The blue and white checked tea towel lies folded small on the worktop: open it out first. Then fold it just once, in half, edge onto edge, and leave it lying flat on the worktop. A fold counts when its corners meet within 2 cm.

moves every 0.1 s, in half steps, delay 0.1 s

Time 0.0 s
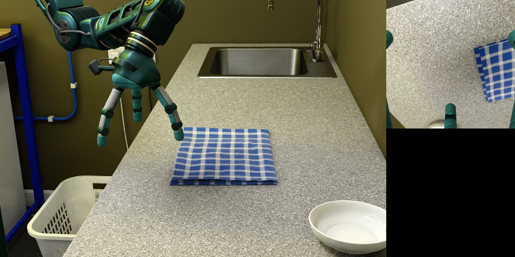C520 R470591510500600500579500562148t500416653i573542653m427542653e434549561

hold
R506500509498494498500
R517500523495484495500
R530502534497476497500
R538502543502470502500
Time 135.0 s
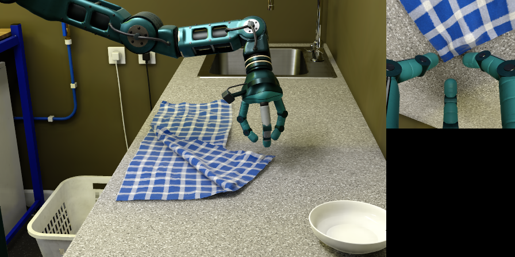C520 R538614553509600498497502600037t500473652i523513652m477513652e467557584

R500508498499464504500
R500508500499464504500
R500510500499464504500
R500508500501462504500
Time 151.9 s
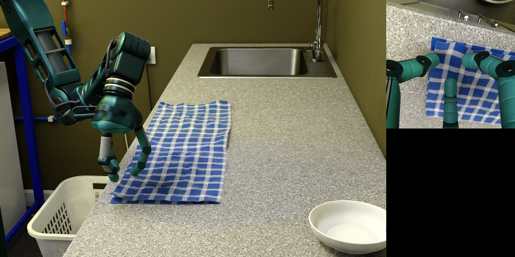C520 R459614510500600500543500590034t500474652i522513652m478513652e426593563

R502518498500522500500
R502520498500520500500
R502520498500516500500
R500522500500510500500
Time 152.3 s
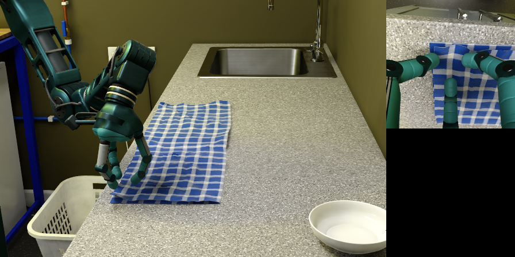C520 R459618510500600501557500582034t500474652i522513652m478513652e427593563

R500524500500506500500
R500526500
R500524500
hold
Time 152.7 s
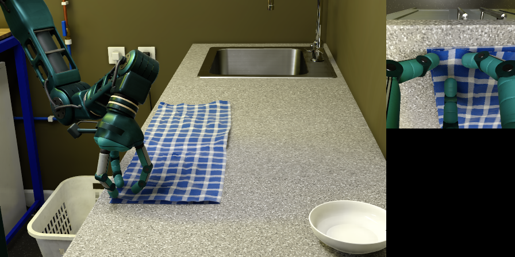C520 R459623509500600501560500580034t500474652i522513652m478513652e426594564

hold
hold
R500504500500500500500t500502500i498499500m502499500
Rt500504500i496498500m504498500
Rt500504500
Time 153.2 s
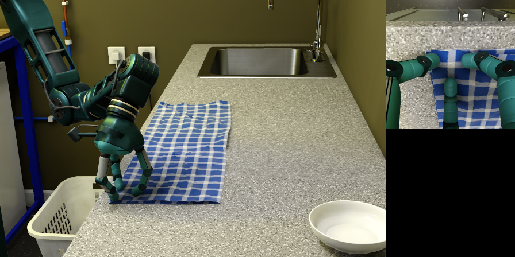C520 R459624509500600500560500580031t500477652i520512652m479512652e426594564

Rt500504500i496498500m504498500
Rt500501500i499500500m501499500
Rt500504498i494497497m506496497
Rt500509497i489493495m512493495
Rt500510496i487492494m514492494
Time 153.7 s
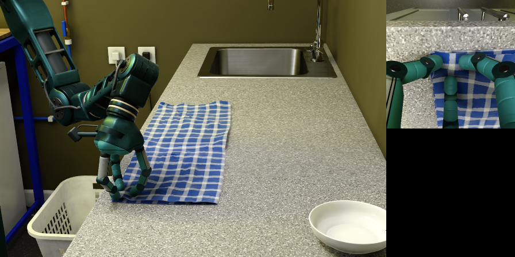C520 R459624509500600500560500580021t500481651i516509651m484509651e426594564

Rm510494495
Rt500505498
Rt500502500i498499500m502499500
Rt500501501i500500501m500500501
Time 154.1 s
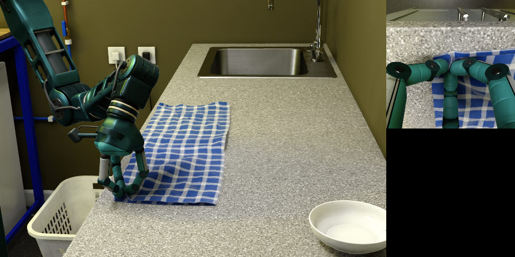C520 R459624509500600500560500580003t500488649i507504648m493504648e426594564

Rt500500501i501500501m499500501
Ri502501502m498501502
Rt500499501i503502502m498501502
Rt500498501i503502502m497502502
hold
R500502500t500498501i502501502
Rm498501501
R500498500498500498500t500498501i502501501m498501501
R500488500493500495500
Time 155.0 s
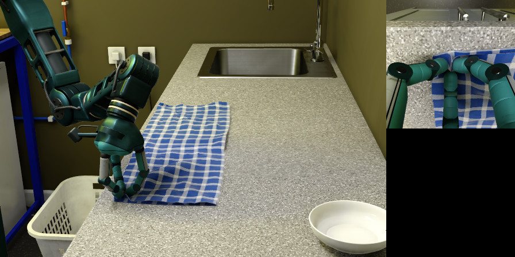C520 R459624509500600500560500580010t500486651i511506651m489507651e425594564

R498476502492500494500t500498501i502501501
R498464502
R500458502495500495500t500497501i504502501m496502501
R500458502485500489500
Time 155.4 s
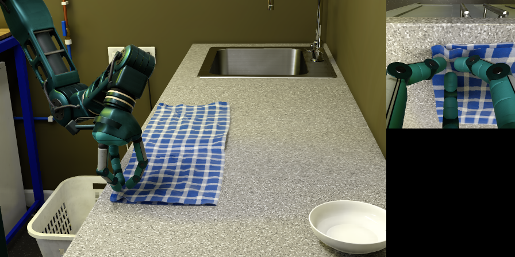C520 R459617510504600495560501580014t500484652i513508652m487507652e426594564

R501474504485500489500
hold
hold
R502498498t500499500
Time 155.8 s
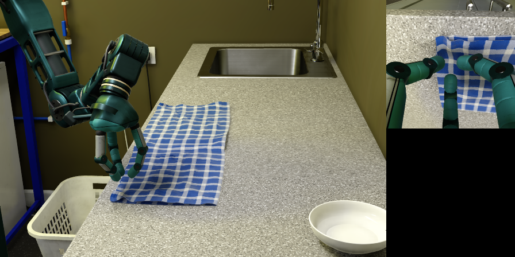C520 R459614510509599489560504580019t500482652i516509653m484509653e424596566

R503486485502496502500t500494500i505503500m495503500
R506470472505492503500t500488500i510506500m490506500
R511456458506490507500t500484500i514508500m486508500
R515446447508488508500t500483500i515509500m485509500
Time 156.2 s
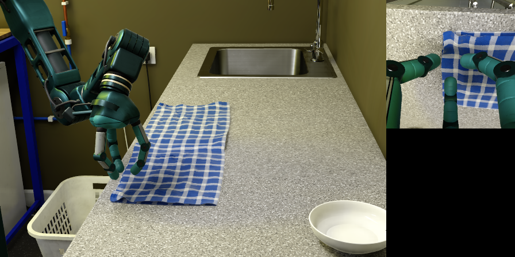C520 R460610506508599491557503582035t500473653i522513653m478513653e426593563

R515440441508486508500t500483500i516509500m484509500
R515438441508484508500t500487500i513507500m487507500
R513446450508486508500t500492500
R510458461505490505500
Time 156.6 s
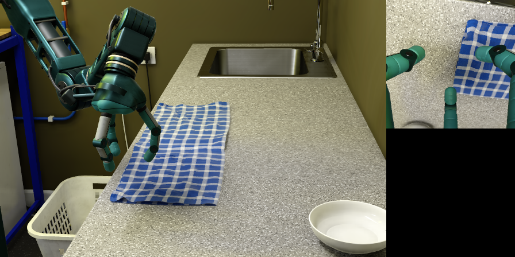C520 R464596493501600499548501588077t500453653i540523653m460523653e435577548

R506476480502494502500
hold
hold
hold
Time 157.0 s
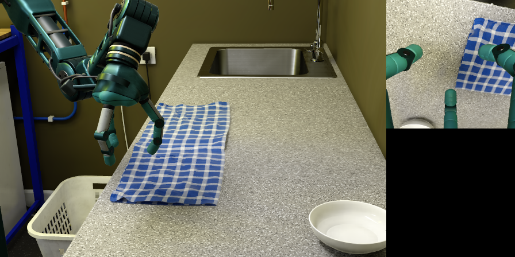C520 R465593491500600500545500589080t500452653i542524653m458524653e436574546

R511504522500492500500t500503500i498499500m503499500
R522508544500482500500t500509500i493496500m507496500
R536510568498474500500t500512500i490494500m510494500
R541510581498470498500t500512500i489494500m511494500
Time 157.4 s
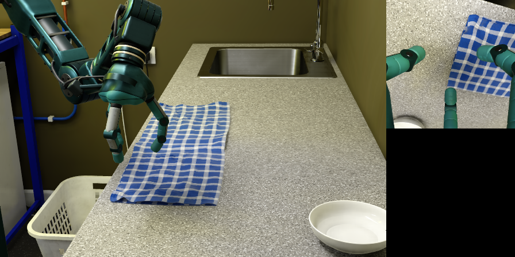C520 R469595499500600500535500594066t500460653i536521653m464521653e437578551

R545510590498466498500t500513500i489494500m511494500
R548512592500464498500t500511500i489494500m510494500
R548512594500464500500t500504499i495497499m505497499
R546512592500464500500t500502500i498499500m502499500
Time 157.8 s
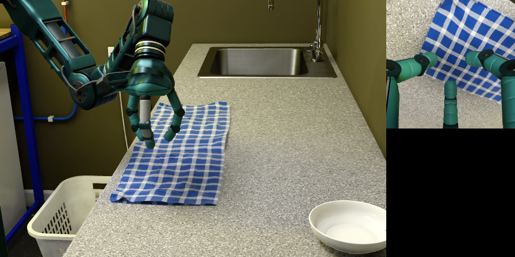C520 R477597515501600498513501599040t500473653i525514653m475514653e439583560

R544512595500464498500t500502499i498499499m502499499
R543512597500464498500t500506499i493496498m507496498
R537512600500464500500t500501500i498499500m502499500
R531512602500464500500t500502499i497499499m503499499
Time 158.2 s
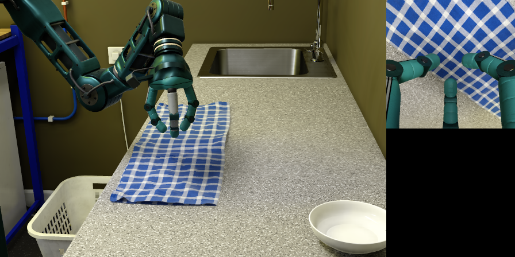C520 R487599538502600498484503599030t500477652i520512651m480512651e440589575

R523510601502464500500t500498501i502501501m498501501
R519510602502464502500
R517510603500464502500
R516510605500464502500
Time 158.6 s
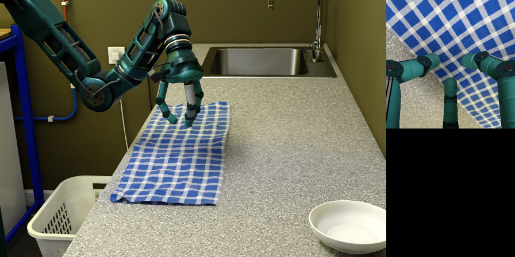C520 R491601557502600499462502592033t500475652i521512652m479512652e440592584

R514508606502466502500
R512510606502466502500
R511510604502466502500
R511510604500464500500
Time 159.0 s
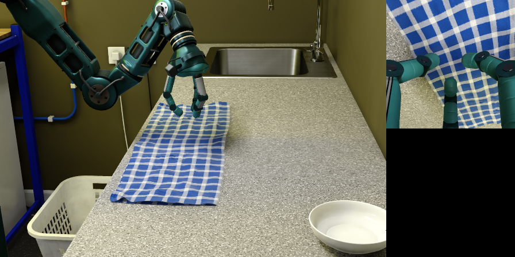C520 R494604579501600499439501580034t500475653i522513652m478513652e438594594

R510510605500464500500
R504510606502464502500
R495510604502464502500
R486512602502464502500
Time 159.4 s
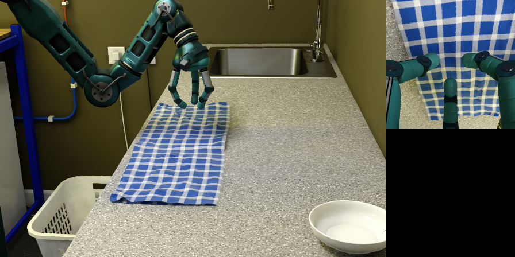C520 R496606601500600500421501561034t500475653i522513652m478513652e436595604

R477512598500464500500
R468512595500462500500
R462514595502462500500
R458514594502462500500
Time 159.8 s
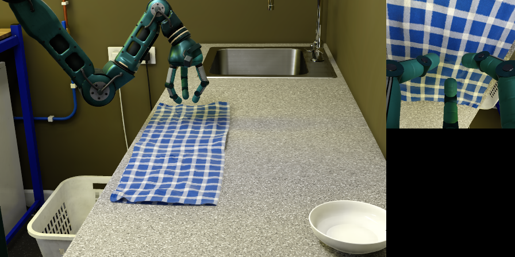C520 R489609625500600499406501534034t500475653i522513652m478513652e429598614

R455516592500464502500
R455514590500464502500
R456514586502466500500
R460512577502468500500
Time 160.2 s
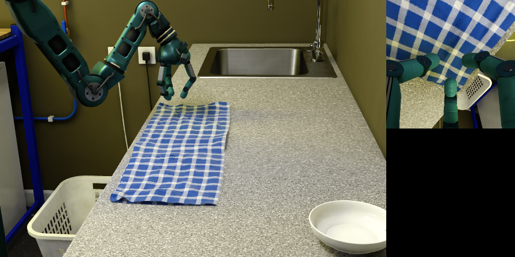C520 R481611641500600499401500512034t500475653i522513652m478513652e424600618

R468510565502472500500
R475508551500480502500
R486506528500488502500
hold
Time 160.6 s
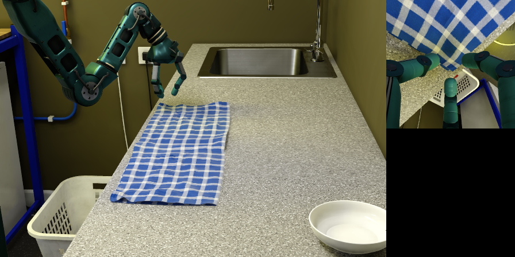C520 R474613654500600499400500493034t500475653i522513652m478513652e419600623

R500500500
hold
R500502500
R499518496
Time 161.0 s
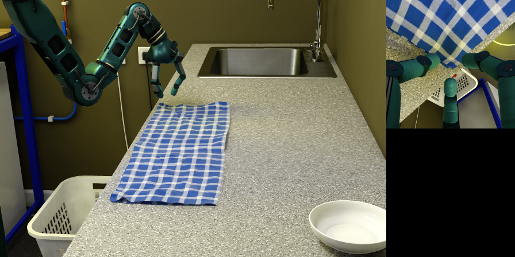C520 R474614654500600500400500493034t500475653i522513652m478513652e419600622

R499536494
R501540494
R501534496
R500528498
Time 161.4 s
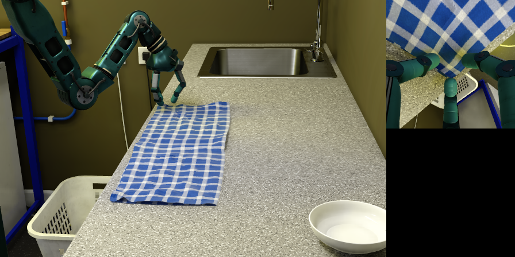C520 R474621653500600500400500493034t500475653i522513652m478513652e416603619

R498526500
R500516500
hold
R500504500
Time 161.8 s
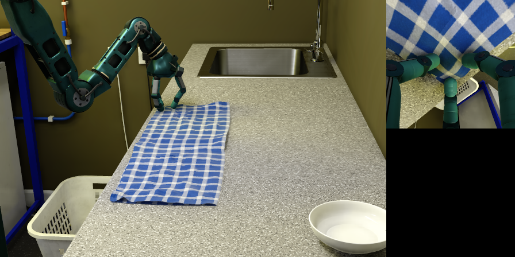C520 R474624653500600500400500493033t500475652i522513652m478512652e414603618

hold
Rt500503500i498499501m502499501
Rt500505500i497498500m504498500
Rt500505500i496498500
Rt500501500i499499500m501499500
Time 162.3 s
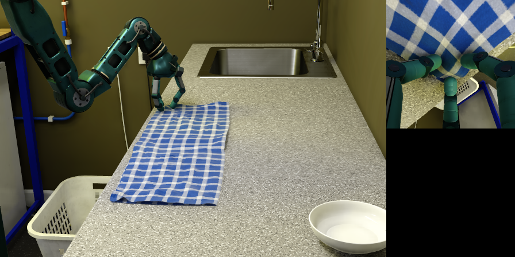C520 R474624653500600500400500493028t500478653i520512652m481511652e414603618

Rt500505498i494496498m506497498
Rt500509496i489494495m511494495
Rt500511495i486492493m514492493
Ri490494495m510494495
Rt500503499i495497498m505497498
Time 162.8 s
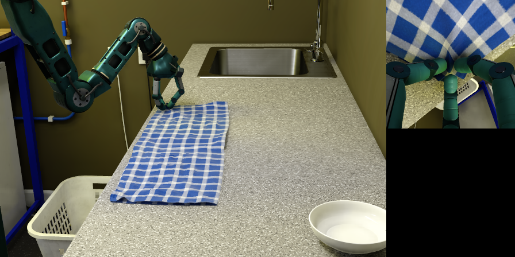C520 R474624653500600500400500493008t500487649i510506648m490506648e414604618

Rt500501500i497499500m502499500
Ri499499500m500500501
Rt500500501i500500501m499501501
Rt500499501i502501501m498501501
R500498500t500498502i502501502m497502502
R500490500t500497502i504502502m496502502
R500478500t500493501i507504502m493504502
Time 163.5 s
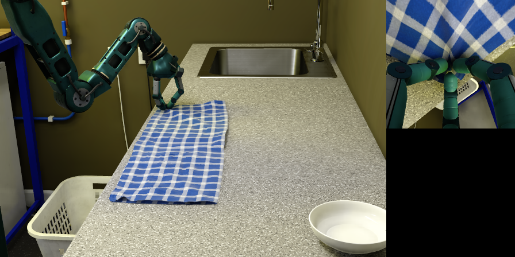C520 R474624653500600500400500493011t500485651i512507651m488507650e414603618

R502466502t500492501i508505502m492505502
R502458502
R504456499
R504462499
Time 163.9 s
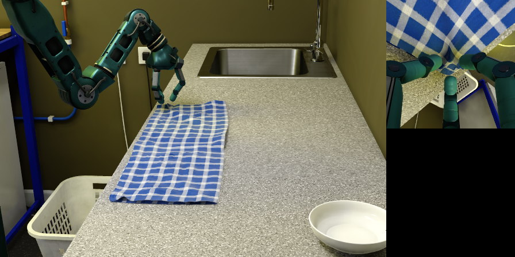C520 R474615653500600500400500493028t500478652i519511652m481511652e418601621

R502478500t500499500
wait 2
R500500500
R500498502t500497500i503502500m497502500
R507488513500502500500t500492500i508504500m492505500
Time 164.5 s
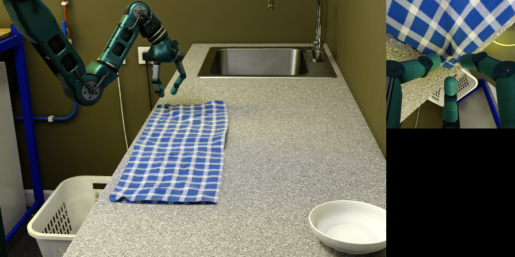C520 R475613653500600500400500493029t500477652i520511653m481511652e420600622

R514478526500506500500t500487500i512507500m488507500
R522466540500508500500t500484500i514508500m486508500
R526460551500508500500t500483500i515509500m485509500
R529456555500508500500
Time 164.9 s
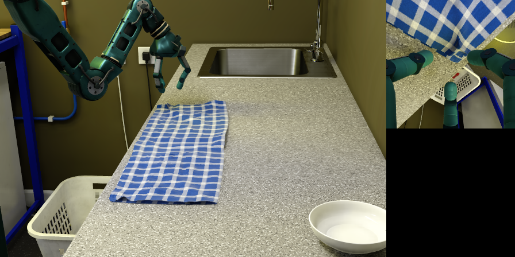C520 R477608658500600500400500496056t500463652i531518653m469518652e424597627

R527454555500508500500
R523458548500508500500m497502500
R519468537502506498500
R511482520
